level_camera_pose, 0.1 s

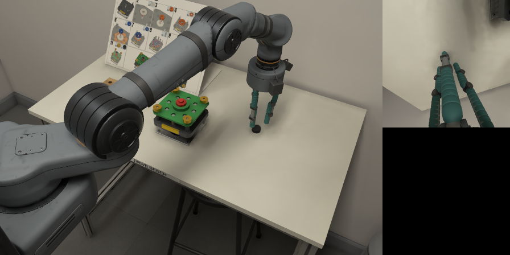R 206 732 813, 0 100 0, -98 0 19, 41. Base. Camera 781, 0 69 73, 100 0 0
R552683453500600500402500519041 B500500500

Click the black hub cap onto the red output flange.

R552684453
